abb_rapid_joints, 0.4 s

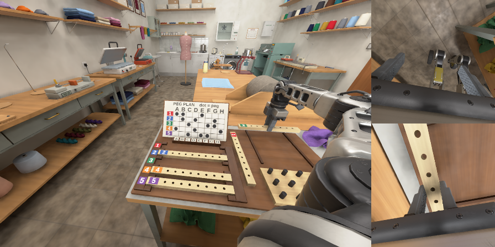R joints 82 88 -87 48 -87 86 -87, 291 -718 66, 0 0 -100, -74 68 0, 28. L joints -29 128 40 127 119 -74 55, 333 228 183, 0 0 -100, 0 -100 0, 110. Torso joints 344. Base. Head -36 33. Camera 112 -53 437, 68 -49 -55, -59 -81 0
T_ROB_R: MoveAbsJ [81.7,87.6,-87.0,47.9,-86.7,85.8,-87.2], vmax, fine, tool0;
T_ROB_R: g_MoveTo 27.7;
T_ROB_L: MoveAbsJ [-29.2,128.3,40.0,126.8,119.5,-74.3,55.1], vmax, fine, tool0;
T_ROB_L: g_MoveTo 110.0;
Set_torso [343.9];
Set_base [0.0,0.0,0.0];
Set_head [-36.0,33.1];

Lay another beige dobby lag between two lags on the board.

T_ROB_R: MoveAbsJ [89.2,105.1,-91.5,83.6,-89.3,87.7,-68.9], vmax, fine, tool0;
T_ROB_R: g_MoveTo 0.0;
T_ROB_L: MoveAbsJ [-29.7,128.1,40.2,126.8,119.0,-74.3,55.3], vmax, fine, tool0;
Set_torso [345.5];
